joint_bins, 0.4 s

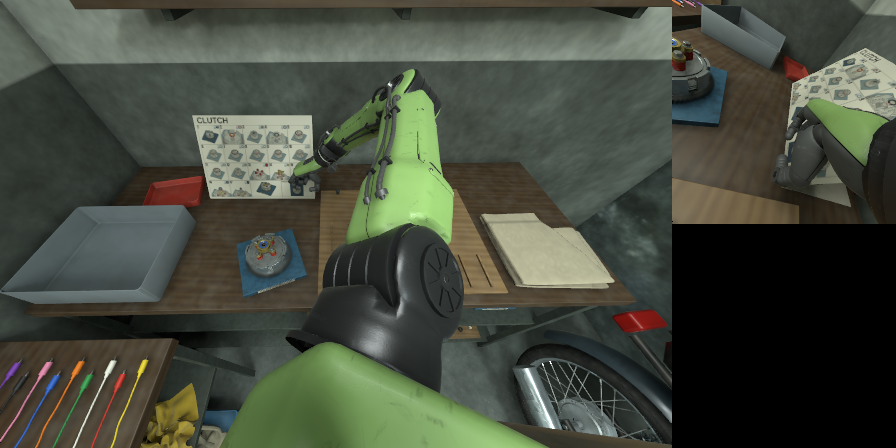R joints -49 100 72 30 91, 421 -564 88, 4 8 -100, 97 25 5, 15, tips 17 26 106, 17 68 108, 7 44 74, -10 40 66. Torso joints 754. Base. Head -66 52. Camera 80 -69 652, 25 -56 -79, -91 -41 0

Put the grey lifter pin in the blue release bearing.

132 124 72 182 145 41 128 128 128 128 128 128 128 128 128 128 128 128 128 128 128 128 128 128
